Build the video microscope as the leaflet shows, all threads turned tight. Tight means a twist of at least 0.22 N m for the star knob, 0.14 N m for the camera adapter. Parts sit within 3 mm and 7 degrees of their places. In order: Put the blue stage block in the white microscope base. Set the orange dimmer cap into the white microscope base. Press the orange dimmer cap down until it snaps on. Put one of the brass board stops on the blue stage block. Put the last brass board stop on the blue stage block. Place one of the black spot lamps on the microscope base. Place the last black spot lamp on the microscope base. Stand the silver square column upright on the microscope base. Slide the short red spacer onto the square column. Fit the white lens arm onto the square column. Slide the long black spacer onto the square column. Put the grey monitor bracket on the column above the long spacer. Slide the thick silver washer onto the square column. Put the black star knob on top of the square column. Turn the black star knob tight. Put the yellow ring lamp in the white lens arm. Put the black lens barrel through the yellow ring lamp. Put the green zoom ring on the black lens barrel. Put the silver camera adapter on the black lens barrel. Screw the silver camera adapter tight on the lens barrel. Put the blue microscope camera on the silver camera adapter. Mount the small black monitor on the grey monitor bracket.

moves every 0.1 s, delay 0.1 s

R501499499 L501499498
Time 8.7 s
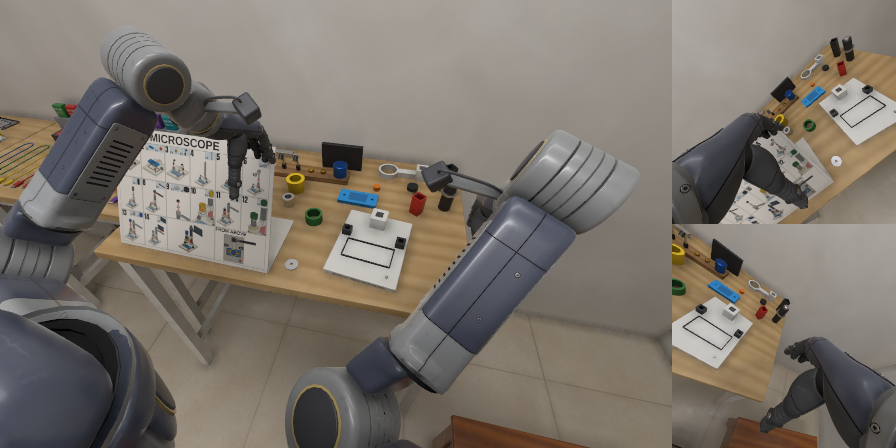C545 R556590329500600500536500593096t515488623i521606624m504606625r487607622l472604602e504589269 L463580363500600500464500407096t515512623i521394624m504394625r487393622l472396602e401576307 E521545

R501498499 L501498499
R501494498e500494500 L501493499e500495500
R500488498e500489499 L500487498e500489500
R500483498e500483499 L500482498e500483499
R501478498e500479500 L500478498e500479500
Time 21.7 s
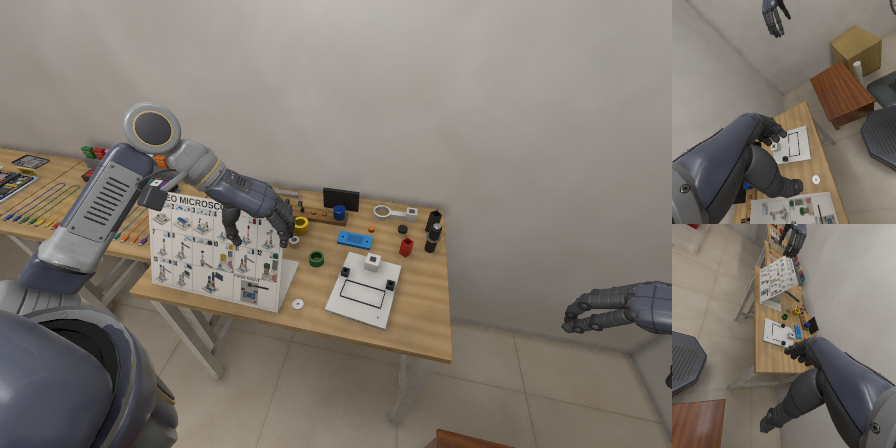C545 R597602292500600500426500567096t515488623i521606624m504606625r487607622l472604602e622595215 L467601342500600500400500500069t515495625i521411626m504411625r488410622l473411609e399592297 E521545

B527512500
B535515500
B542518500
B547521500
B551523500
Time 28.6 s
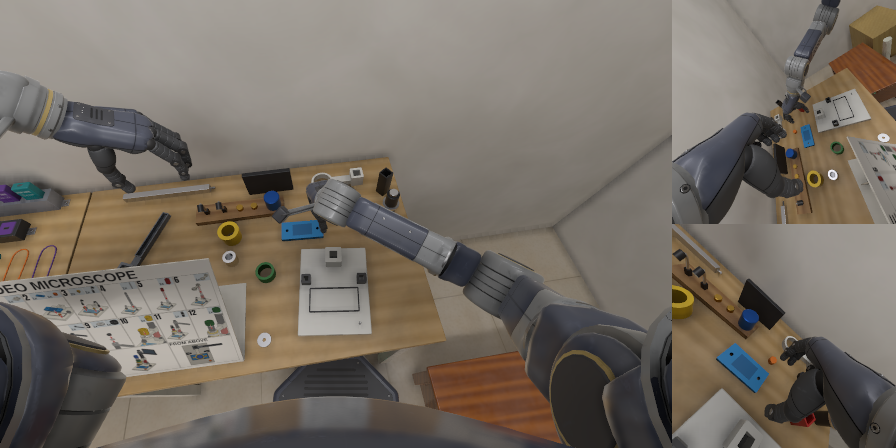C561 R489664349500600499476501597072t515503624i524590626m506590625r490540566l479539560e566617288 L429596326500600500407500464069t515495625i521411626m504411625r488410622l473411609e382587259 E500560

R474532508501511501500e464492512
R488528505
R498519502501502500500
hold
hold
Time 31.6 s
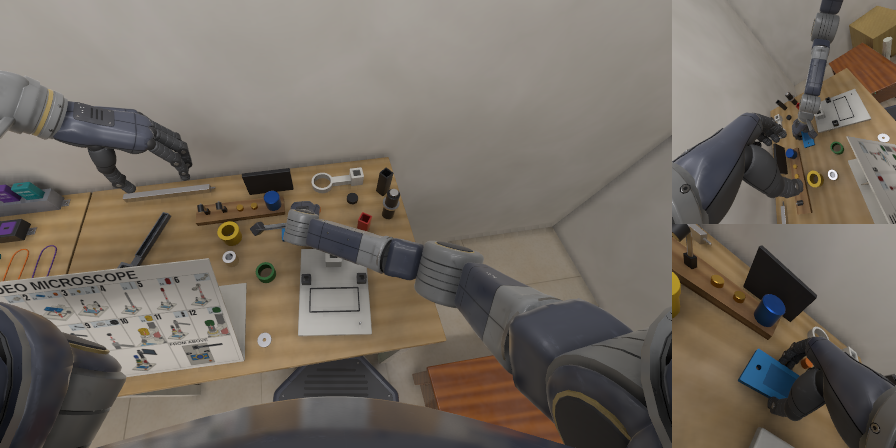C561 R477690354500600500491500600051t515513624i524579625m507579625r491541557l479541552e547615292 L429596325500600500407500464069t515495625i521411626m504411625r488410622l473411609e382587259 E500560

hold
R501487498r500502499
R502475498
R506470495e514499502
R511469491500501500500e518501499
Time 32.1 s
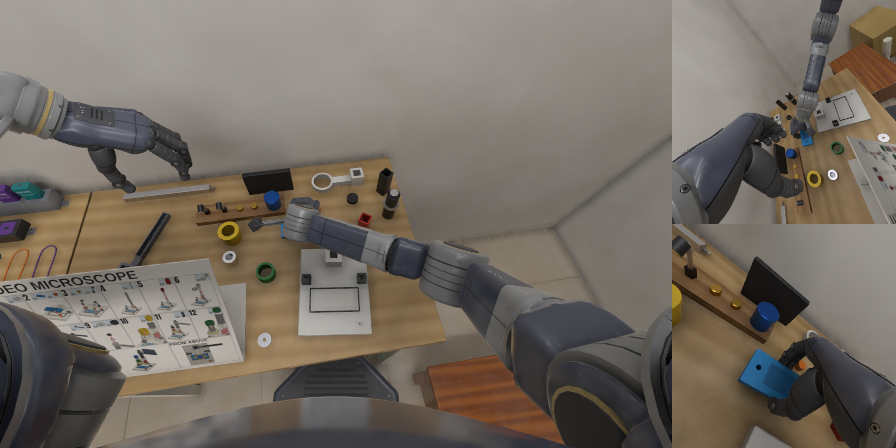C561 R478683353500600500491500600051t515513624i524579625m507579625r490543556l478542551e550615292 L429596325500600500407500464069t515495625i521411626m504411625r488410622l473411609e382587259 E500560

R520469483500502500500e524507491
R527472473500503500500
R528481463500503499500
R524491455499503499500
R520499451e516518459
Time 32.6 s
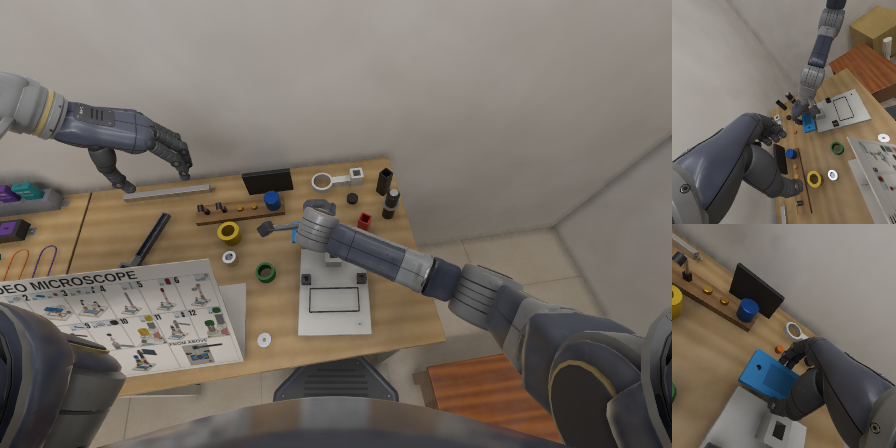C561 R488670342500600500494500600051t515513624i524579625m507579625r490543556l478542551e562621284 L429596325500600500407500464069t515495625i521411626m504411625r488410622l473411609e382587259 E500560

R517504450499501499500e512517453
R514506455500502499500e507515451
R511506460e508509463
R510506462500501500500e517500485
R511507461e524493503
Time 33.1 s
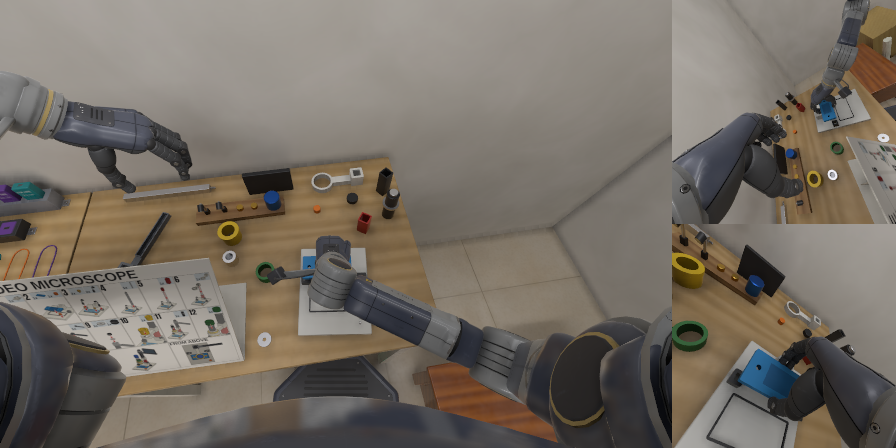C561 R496671318500600500498500600051t515513624i524579625m507579625r490543556l478542551e569629260 L429596326500600500407500464069t515495625i521411626m504411625r488410622l473411609e382587260 E500560

R512510462499501499500
R510514472
R506516484
R503518492
R501516497
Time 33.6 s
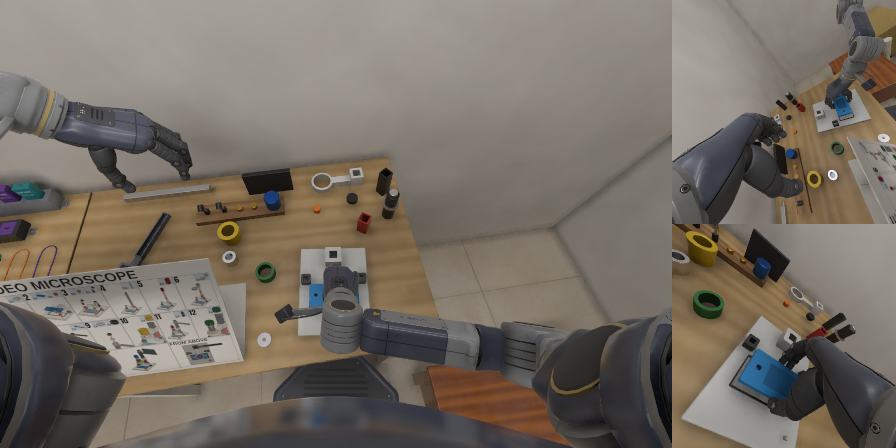C561 R500679302501600500499500600051t515513624i524579625m507579625r490543556l478542551e578626263 L429596326500600500407500464069t515495625i521411626m504411625r488410622l473411609e382587260 E500560

hold
R501502500
hold
hold
R500501499498501502500
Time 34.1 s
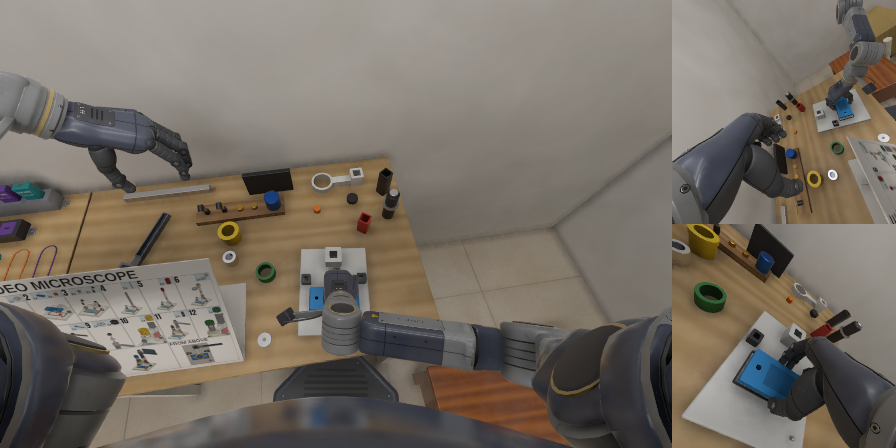C561 R500682302501600499499501600051t515513624i524579625m507579625r490543556l478542551e578626263 L429596326500600500407500464069t515495625i521411626m504411625r488410622l473411609e382587260 E500560

R499503500496501504500t503522496m499490498
R500505500
R501504500498500502500
R501503499499500501500
R502502500
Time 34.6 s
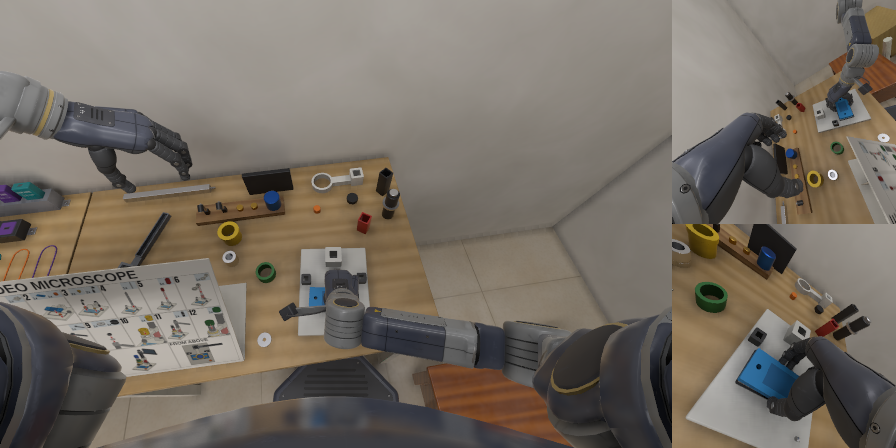C561 R500684302497600495500505600051t516513624i524579625m506579625r490543556l478542551e579626263 L429596326500600500407500464069t515495625i521411626m504411625r488410622l473411609e382587260 E500560

R503501501
R504500502
R503501501502500499500
R502502499503500498500
R501503498504500498500t500523496m500491498
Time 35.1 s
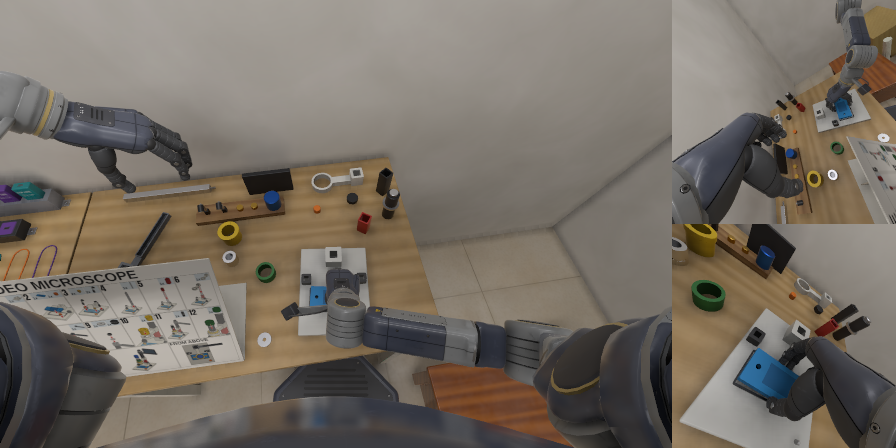C561 R501685303498600496500504600051t517513624i524579625m506579625r490543556l478542551e580625263 L429596326500600500407500464069t515495625i521411626m504411625r488410622l473411609e382587260 E500560

R500503497503500498500
hold
hold
hold
hold
R501498498500499500500
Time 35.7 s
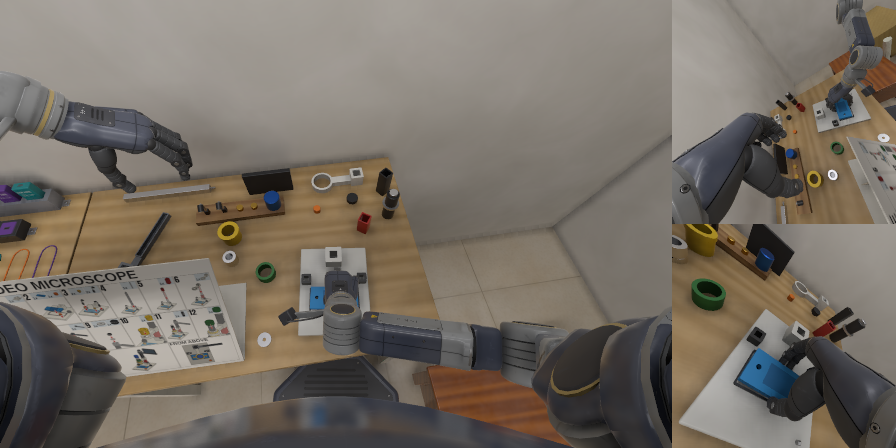C561 R500685303500600500500500600051t516513624i524579625m506579625r490543556l478542551e579626263 L429597326500600500407500464069t515495625i521411626m504411625r488410622l473411609e382587260 E500560

R501492498
R502487498500498500500
R502487498500498501500
R501495498
R501504499
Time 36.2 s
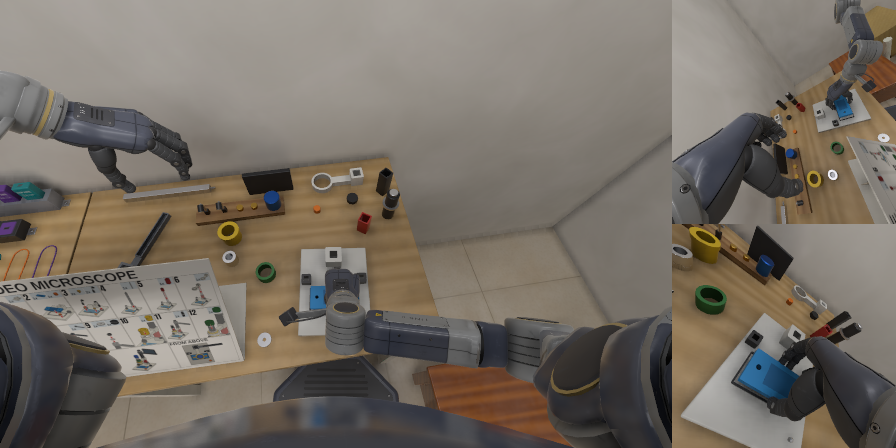C561 R501681302499600500497500600051t516513624i524579625m506579625r490543556l478542551e580625264 L429596326500600500407500464069t515495625i521411626m504411625r488410622l473411609e382587260 E500560

hold
R500501499
Rt500522496
hold
hold
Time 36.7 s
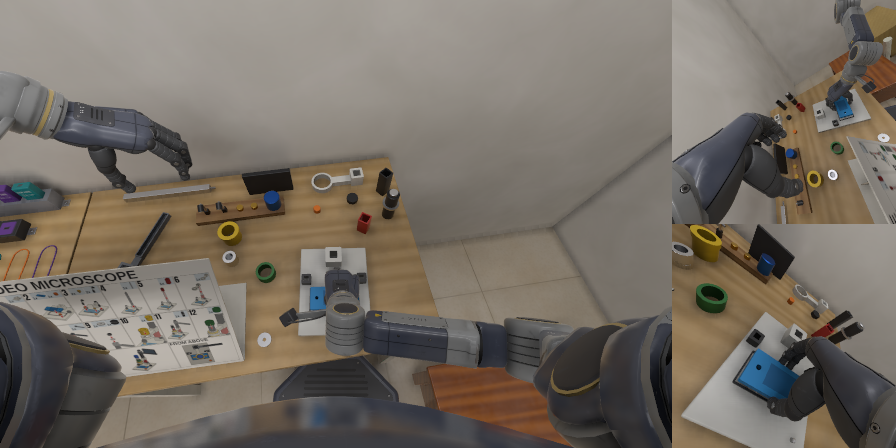C561 R501682302499600500497500600051t515513624i524579625m506579625r490543556l478542551e580625264 L429596326500600500407500464069t515495625i521411626m504411625r488410622l473411609e382587260 E500560

R502501500503500498500
R502503501505500496500
R501504500505500497500
R500504499
R500503499501500499500
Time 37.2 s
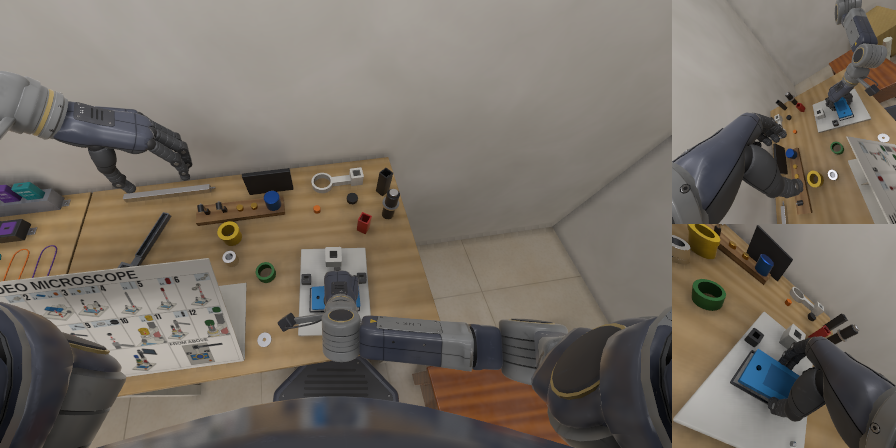C561 R501684303503600505497495600051t514513624i524578625m506579625r490543556l478542551e579626264 L429596326500600500407500464069t515495625i521411626m504411625r488410622l473411609e382587260 E500560

R500501499
R499501497
R498501496
R499501497498500501500
R500501498497500503500
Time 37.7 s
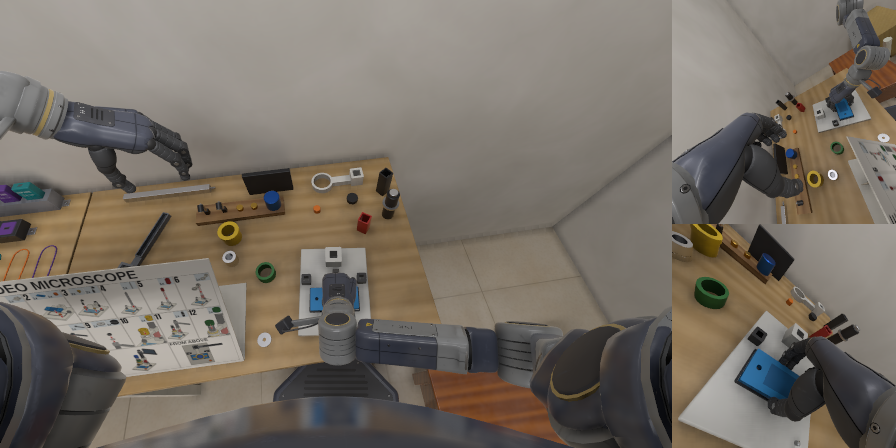C561 R500685302504600506497494600051t514513624i524579625m506579625r490543556l478542551e577626263 L429596326500600500407500464069t515495625i521411626m504411625r488410622l473411609e382587260 E500560

R501502499497500503500
R502502500497500502500
R502501500
hold
hold
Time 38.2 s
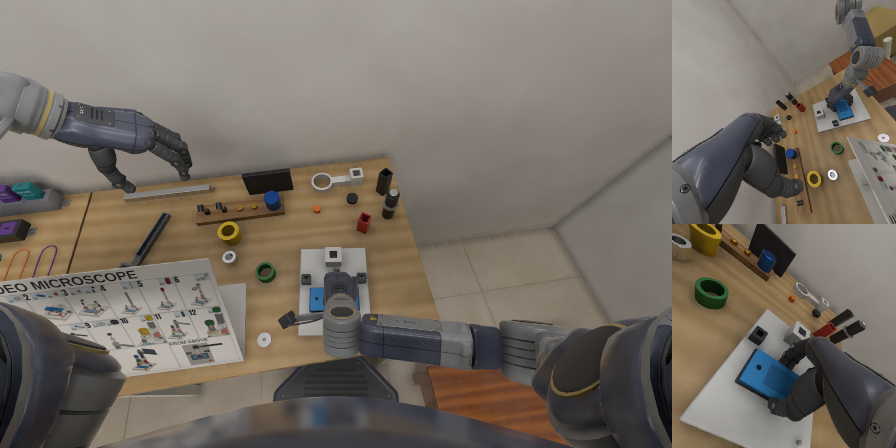C561 R500686303501600501498499600051t515513624i524578625m506579625r490543556l478542551e579626264 L429596326500600500407500464069t515495625i521411626m504411625r488410622l473411609e382587260 E500560

Rt502523496
Rt501517498i500490499m500493499
Rt500506500i500497500m500498500
Rt500499500i500501500m500501500
Rt500498500i500502500m500502500
R501501499t500497500i500503500m500503500
Rt500496500i500504500m500504500
Rt500493500i500509500m500508500r500498504l500499504
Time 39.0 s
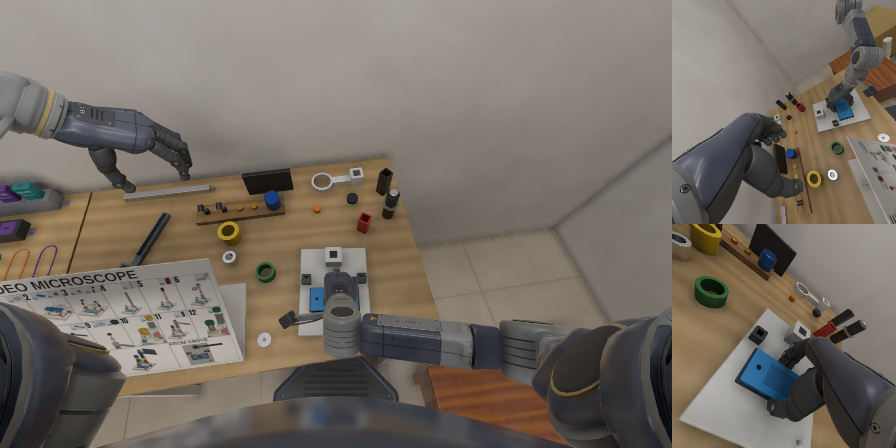C561 R500686302501600501498499600056t515510624i524581626m506581625r490543556l478542551e579626264 L429596326500600500407500464069t515495625i521411626m504411625r488410622l473411609e382587260 E500560

Rt500495500i500507500m500506500l500499503
Ri500504500r500498507l501498505
Rr500499504l500500503
Rr500500504l500500503
Rt500501500r500500502l500500502
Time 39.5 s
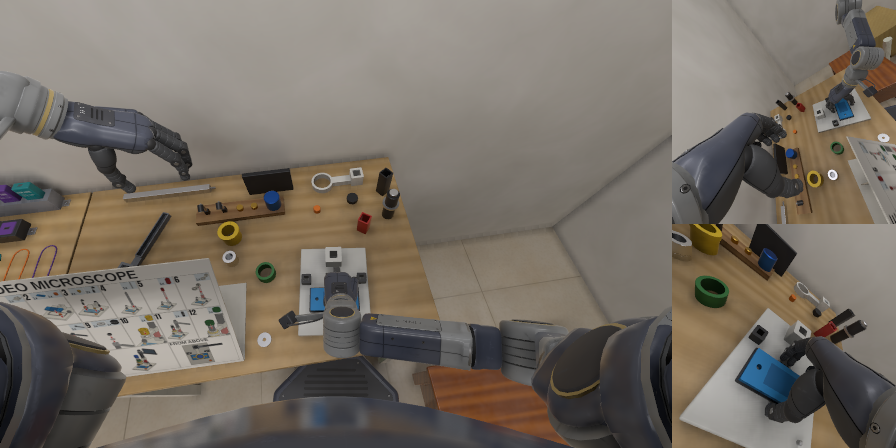C561 R500686302501600501498499600070t515504624i524589626m506588625r490541562l478540556e579626264 L429596326500600500407500464069t515495625i521411626m504411625r488410622l473411609e382587260 E500560

Rr500500502
Rr500500502l500500501
Rl500500501
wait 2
R501487499r500499500
R500476501t500504500i500497500m500496500l501499501
R499473510500498500500t500512500i500489500m500488500
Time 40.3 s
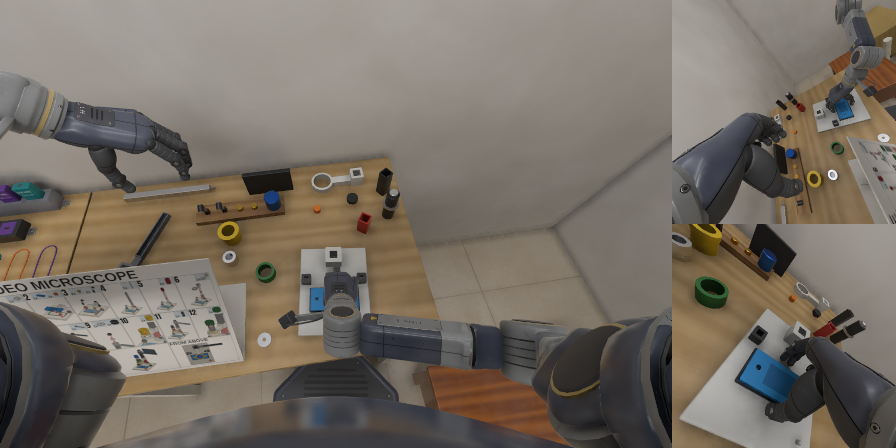C561 R500684302501600501498499600069t515505624i524589626m506588625r490541566l478540559e579625264 L429596326500600500407500464069t515495625i521411626m504411625r488410622l473411609e382587260 E500560

R497475521500497500500t500512500i500489500m500488500
R494480533500496501500t500511500i500489500m500490500
R492484542500494501500t500503500i500495500
R493487546500494500500t500502500i500496500
R492490547500494500500m500499500
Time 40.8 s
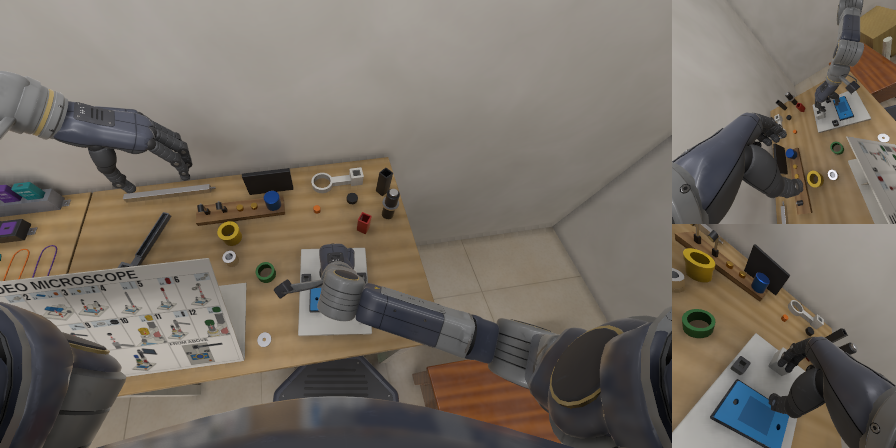C561 R498672317500600500491500600042t515518624i524575626m506574625r490540566l479539559e575627263 L429596326500600500407500464069t515495625i521411626m504411625r488410622l473411609e382587260 E500560

R492492548501493500500t500508499i499494499m500496499r500501499l500500499e494487541
R491494549501493501500t500502500i500498500m500499500r500501500l501500500e497482546
R491498549500494501500i500501500m500501500l500500501e494481542
R491502548500494501500r500500501l500500501e491480537
R492505548501494501500e489480533
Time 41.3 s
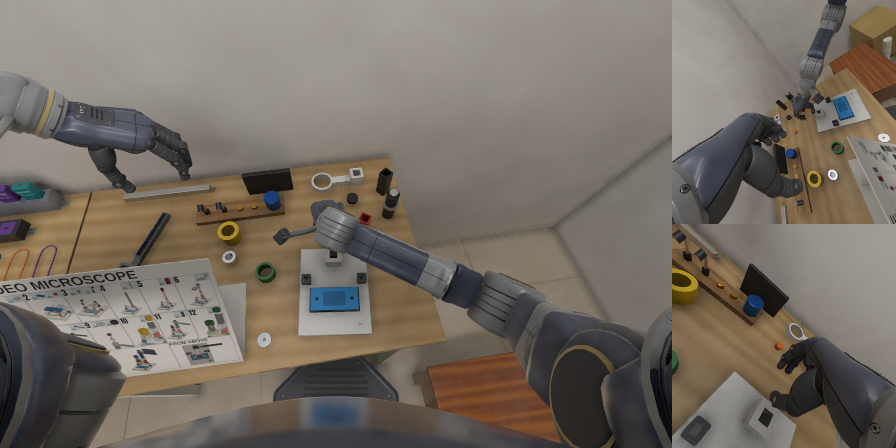C561 R493669343501600499479501598036t515522624i524572625m506572625r490541566l479539559e570620282 L429596326500600500407500464069t515495625i521411626m504411625r488410622l473411609e382587260 E500560

R492508547501494501500e485480531
R493511545501494501500e481480528
R494514542501495500500
R497518527501497500500
R500520511
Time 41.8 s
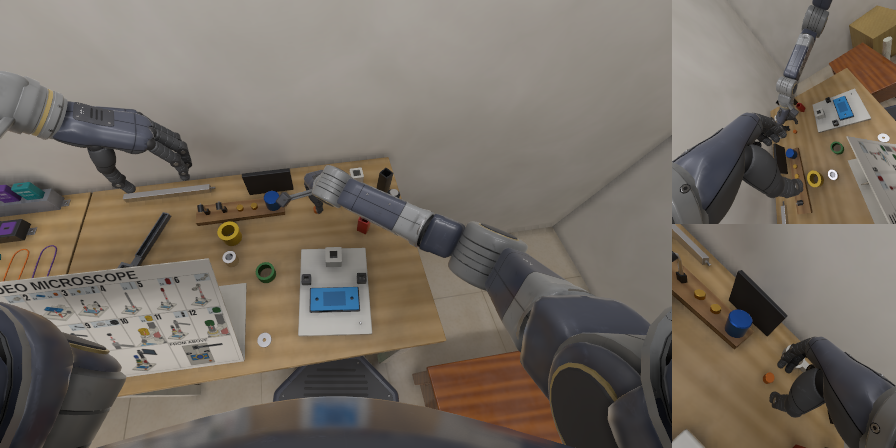C561 R488674368500600500468501595038t515521624i524573625m506574625r490540566l479539560e560610298 L429596325500600500407500464069t515495625i521411626m504411625r488410622l473411609e382587259 E500560

R502514502
hold
hold
hold
hold
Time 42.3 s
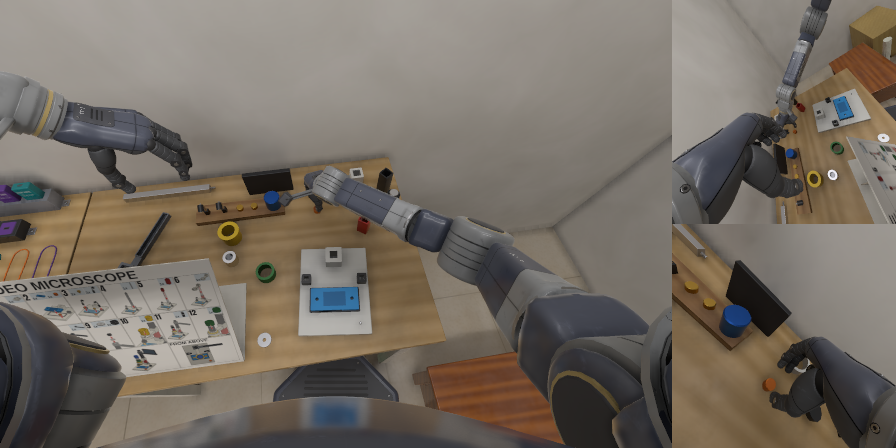C561 R487680371500600500467500595038t515521624i524573625m506574625r490540566l479539560e557609299 L429596325500600500407500464069t515495625i521411626m504411625r488410622l473411609e382587259 E500560

hold
R501506499500499500500
R501512500
R501516500
R501518499500500501500t500505500i500495500m500496500
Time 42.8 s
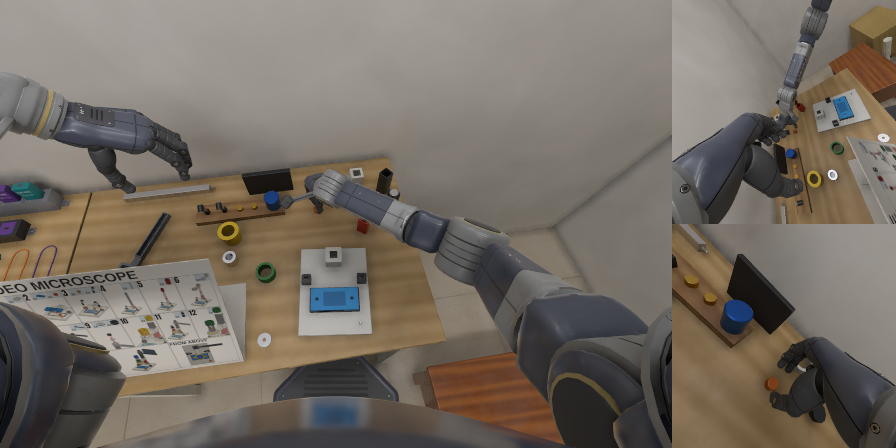C561 R487684371500600500467500594038t515521624i524573625m506574625r490540566l479539560e556609299 L429596325500600500407500464069t515495625i521411626m504411625r488410622l473411609e382587259 E500560

R501516499m500490500
R501512499t500505500i500495500m500493500
Rt500504500i500495500m500495500
Rt500504500i500495500m500498500
R501499499t500501500i500499500m500499500
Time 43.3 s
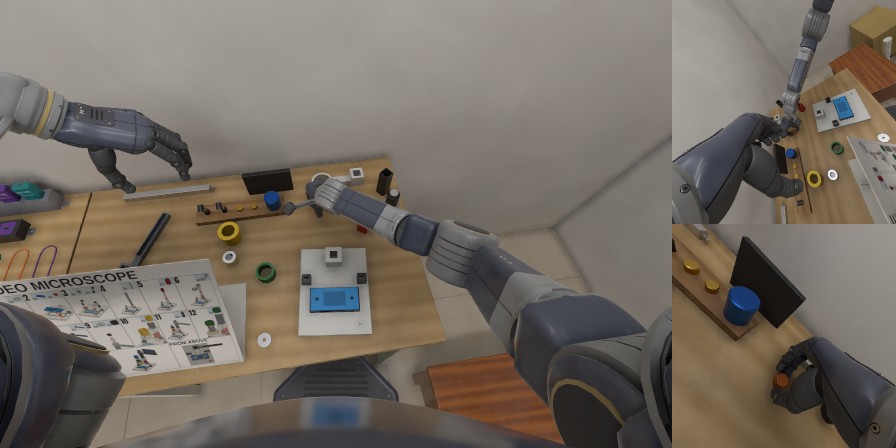C561 R487690371500600500467500594024t515527624i524566626m506565625r490540566l479539560e552610298 L429596325500600500407500464069t515495625i521411626m504411625r488410622l473411609e382587259 E500560

Rt500507498i499496499m500496499r500500499l500500499
Rt500503500i500496500m500497500r500499500
Rt500503500i500495500m500496500
Rt500498500i500496500m500501500
Rt500502500i500499500m500499500r500501500
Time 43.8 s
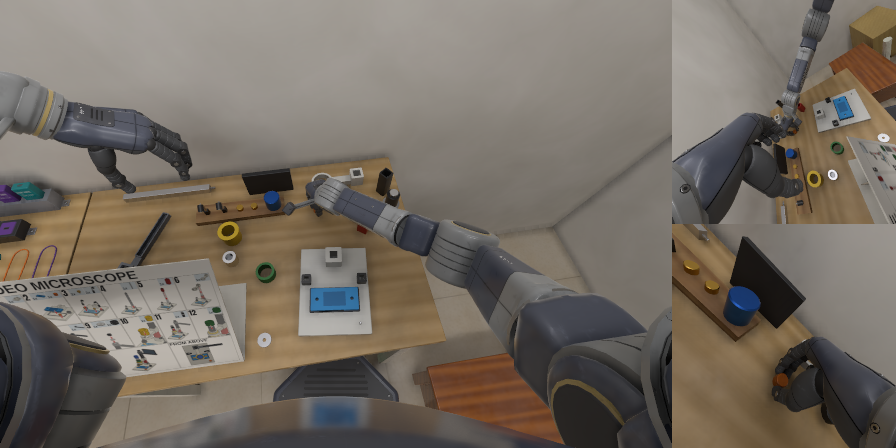C561 R487690371500600500467500594017t515530624i524562626m506562625r490540566l479539559e552610298 L429596325500600500407500464069t515495625i521411626m504411625r488410622l473411609e382587259 E500560

Rt501515496i499494498m500494498r500501498l500500499
Rt503526491i498490496m499488495r500500497l501500497
Rt502522492m499490495r500500497
Rt502521492i498489496m500489495r500500497l501501497
Ri498488496r500500497
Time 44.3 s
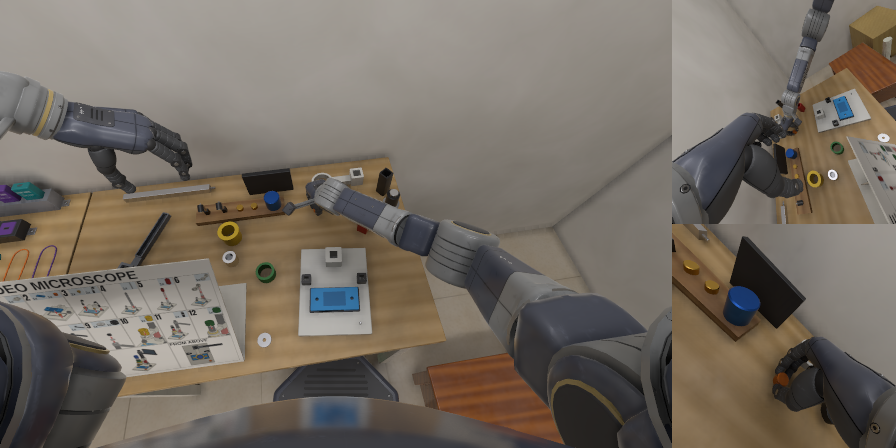C561 R487690371500600500467500594013t516533624i523560625m505561625r490540563l479539556e552610298 L429596325500600500407500464069t515495625i521411626m504411625r488410622l473411609e382587259 E500560

Rt501521492r500500497l500500498
Rt501522492r500500497l500500498
Rt501523491i498487495m499489495l500500498
R501497499t501524491m499488495r500501497l500501498
R501487499
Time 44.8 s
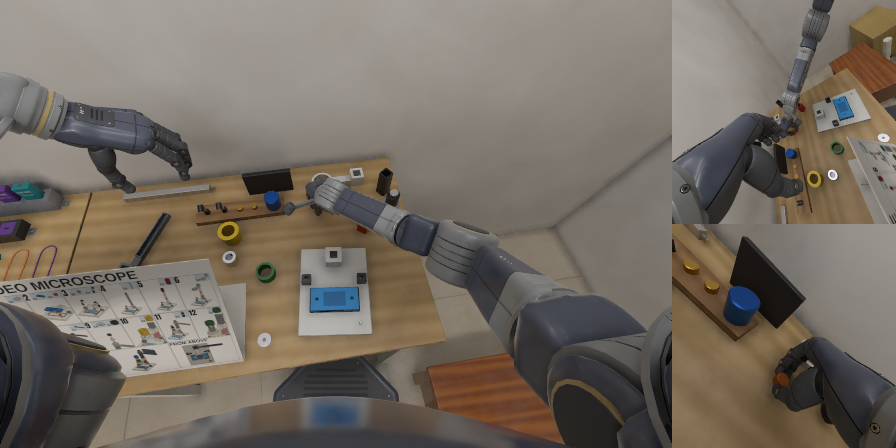C561 R487690371500600500467500594013t516532624i523560625m506561625r491540559l479540553e552610298 L429596325500600500407500464069t515495625i521411626m504411625r488410622l473411609e382587259 E500560

R502476497500499500500t502525490i498487495l500501499
R505472488500496500500t502526490m499487494r499501499l500501499e523501499
R509474477500494500500t502527489i498486495e531505493
R513479464500490500500t502529487i497485494m500486493r499501499e536510483
R516482454499486500500r500501499e539513474
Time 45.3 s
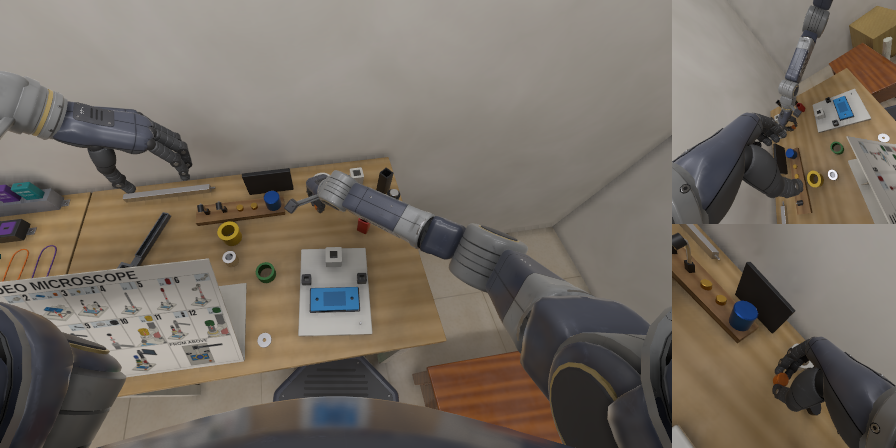C561 R489679367500600500462500592013t515533624i524560625m505561625r490542557l478541551e562611296 L429596325500600500407500464069t515495625i521411626m504411625r488410622l473411609e382587259 E500560

R518483450499485501500t502528488r500502499e538513470
R518485449499484501500e535511468
R518487448499484500500e532507468
R518489447499484500500e531503469
R518493447498484500500e531498471
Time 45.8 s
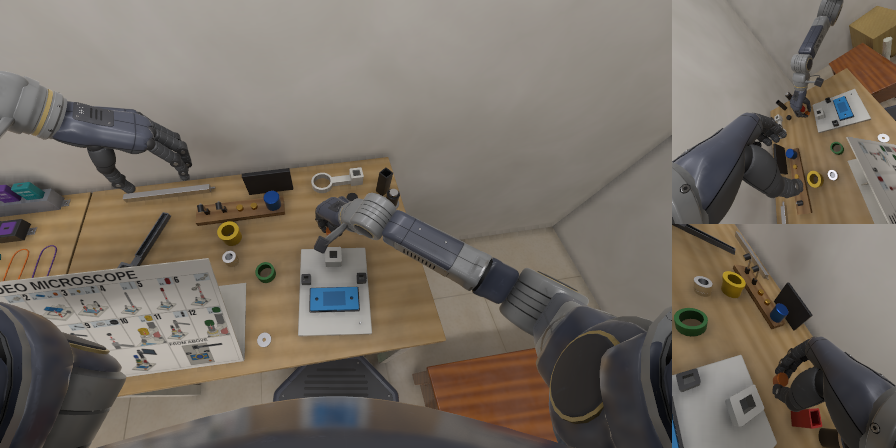C561 R499670339499600500436499577013t515533624i523560625m507561625r490543556l478541551e582618280 L429596326500600500407500464069t515495625i521411626m504411625r488410622l473411609e382587259 E500560

R518497448498483500500e533492475
R519500448499483500500e535486480
R519504447499484500500e535480485
R519507446498484500500e534476489
R519509447498484500500
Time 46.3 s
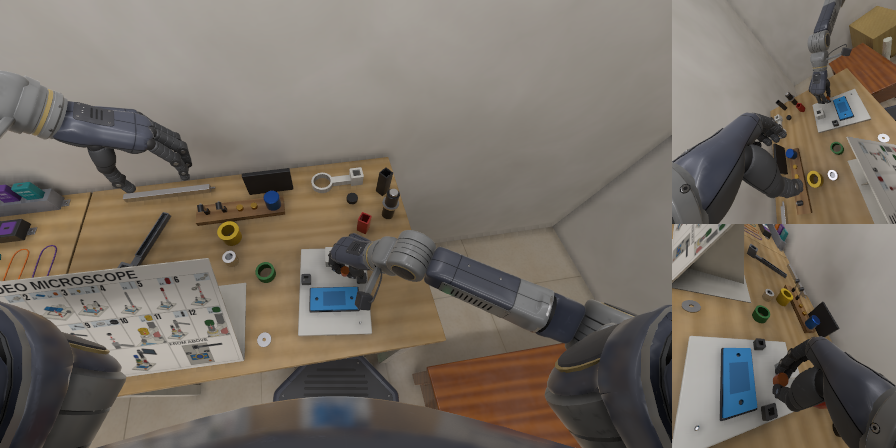C561 R507669314499600499418499557013t515533624i523560625m507561625r490543556l478541551e600613266 L429596326500600500407500464069t515495625i521411626m504411625r488410622l473411609e382587260 E500560

R518510450499485500500
R517511454499486500500
R513513466499489500500
R508516480499493499500
R504518491
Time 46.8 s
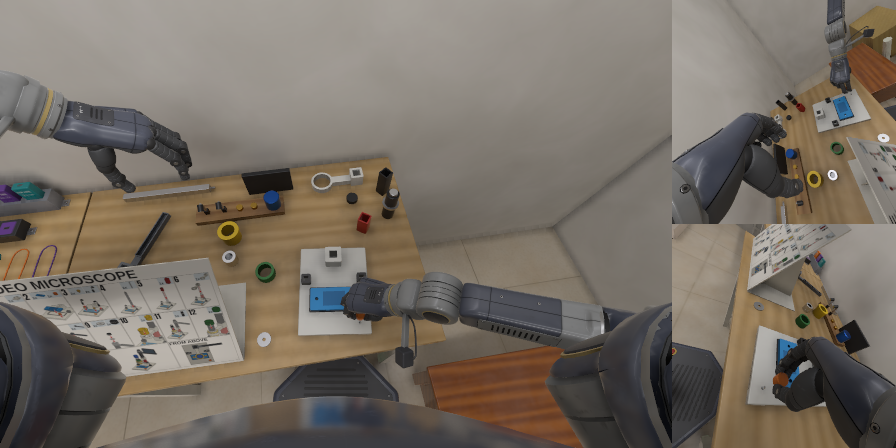C561 R516675288499600498406500533013t515533624i523560625m507561625r490543556l478541551e613601262 L429596326500600500407500464069t515495625i521411626m504411625r488410622l473411609e382587260 E500560

R501518497
R500511499
hold
hold
R501503499500500501500
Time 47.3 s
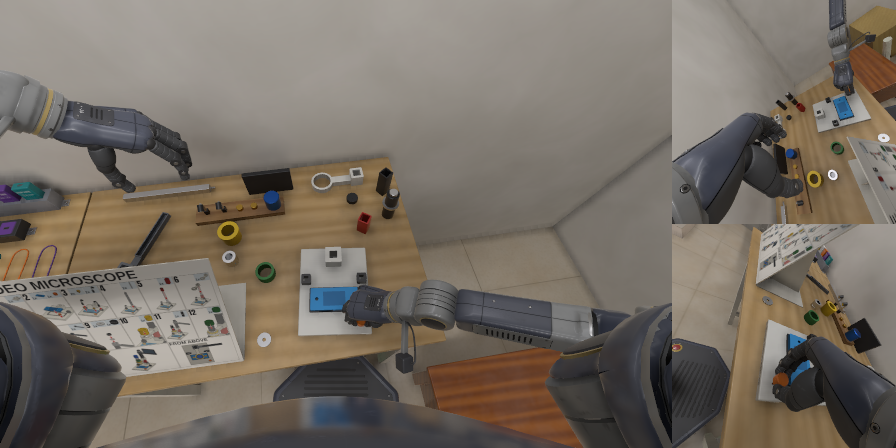C561 R517681287500600497405501531013t515533624i523560625m507561625r490543556l478541551e612602262 L429596326500600500407500464069t515495625i521411626m504411625r488410622l473411609e382587260 E500560

R501506500500500502500
R501506500
R500504499
R500504499
R501504499
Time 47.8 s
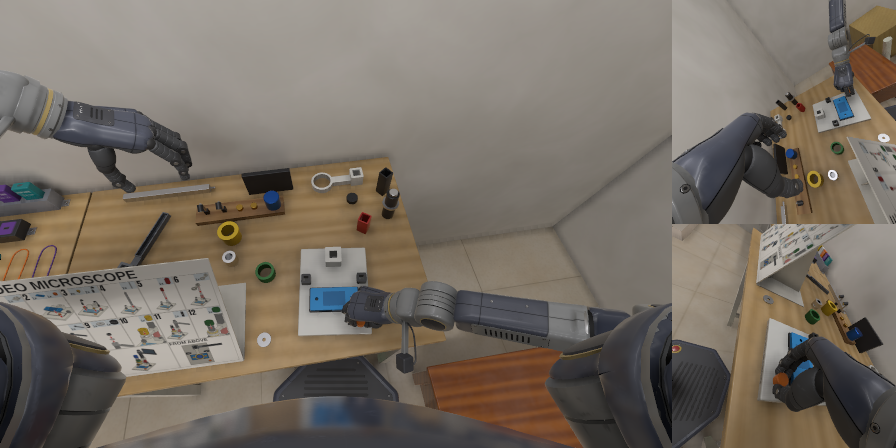C561 R516683287498600497405499531013t515533624i523560625m507561625r490543556l478541551e612602263 L429596326500600500407500464069t515495625i521411626m504411625r488410622l473411609e382587260 E500560

R501504499
R500504499
hold
hold
hold
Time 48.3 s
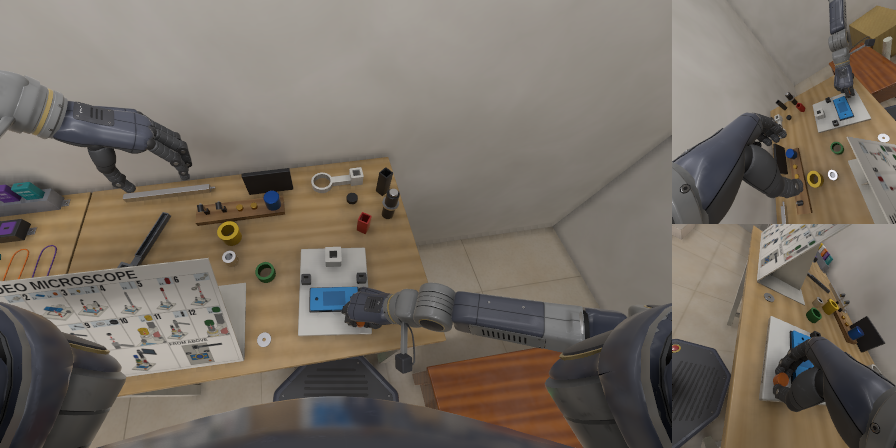C561 R517685287498600497405499531013t515533624i523560625m507561625r490543556l478541551e611603263 L429596326500600500407500464069t515495625i521411626m504411625r488410622l473411609e382587260 E500560

R501501499
hold
R500501499
hold
hold
hold
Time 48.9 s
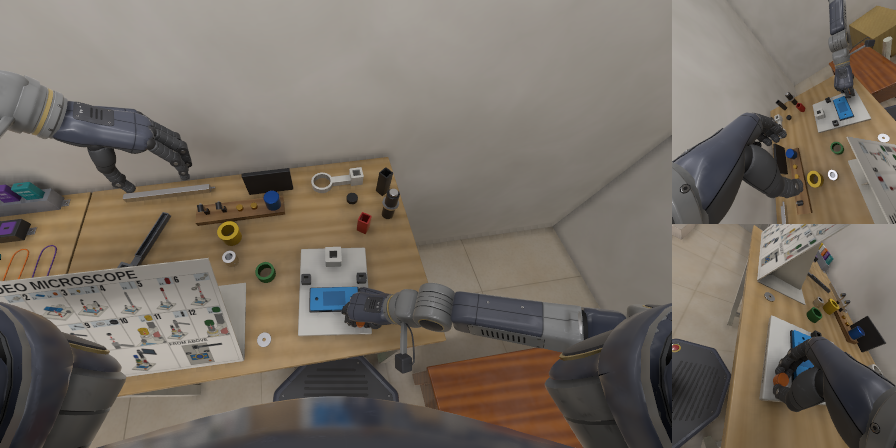C561 R516686287498600497405499531013t515533624i523560625m507561625r490543556l478541551e611603263 L429596326500600500407500464069t515495625i521411626m504411625r488410622l473411609e382587260 E500560

Rt501515496i499492498m499492497
Rt501500500i500499500m500499500
Rt500499500i500501500m500502500
R501500499t500498500i500503500m500503500
Rt500498500i500504500m500504500
Rt500493500i500508500m500508500r500499502l500499501
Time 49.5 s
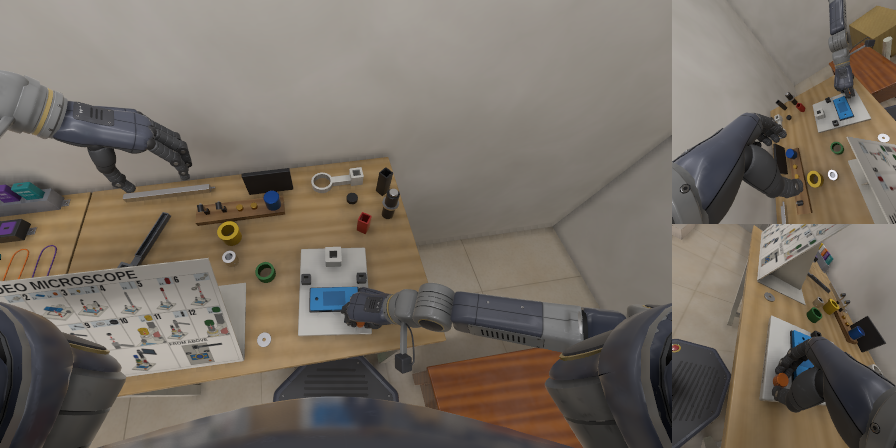C561 R516686287498600497405499531018t515530624i523562626m507563625r490543556l478541551e611603263 L429596326500600500407500464069t515495625i521411626m504411625r488410622l473411609e382587260 E500560

Rt500492500i500509500r500498505l501497503
Rm500505500r500499504l501498505
Rr500498506
Rr500499505
Rr500499504l500500502
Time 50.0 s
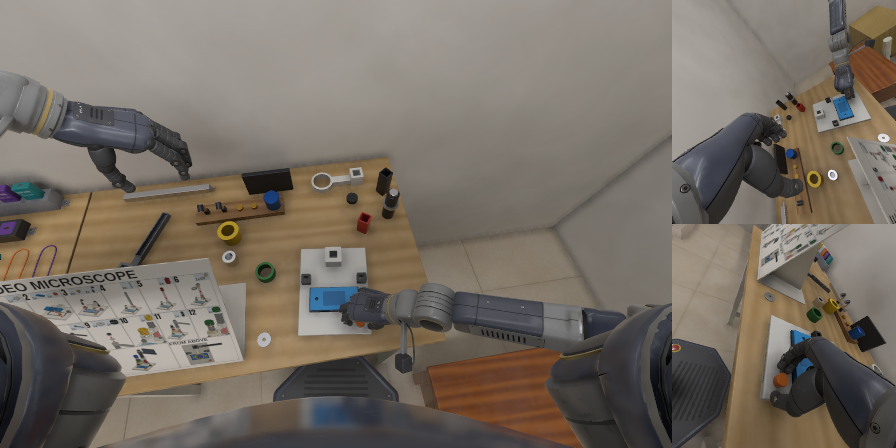C561 R517686287498600497405499531035t515522624i523572626m507572625r490541561l479539556e611603263 L429596326500600500407500464069t515495625i521411626m504411625r488410622l473411609e382587260 E500560

hold
Rr500500502l500500502
Rr500500501
Rl500500502
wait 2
R500494499501500500500
R500489499502500499500
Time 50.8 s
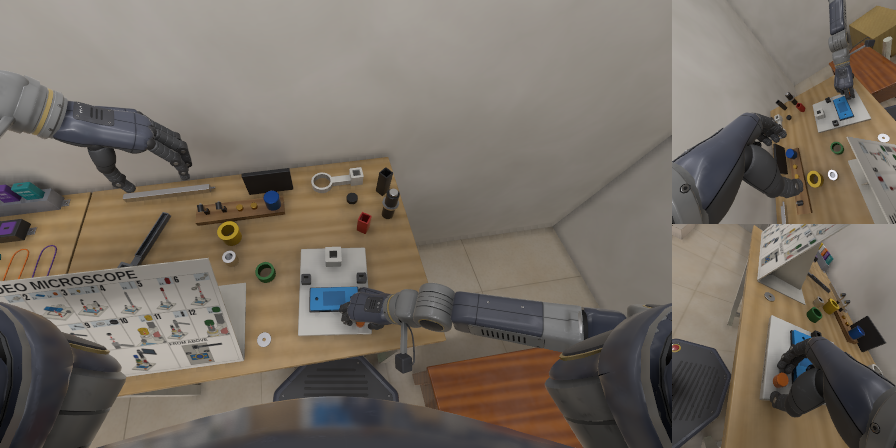C561 R517686287498600497405499531036t515521624i523572626m507572625r490540566l478539560e611603263 L429596326500600500407500464069t515495625i521411626m504411625r488410622l473411609e382587260 E500560

R497486499502500499500
R493486500502500499500
R488492503
R485499504
R490504503
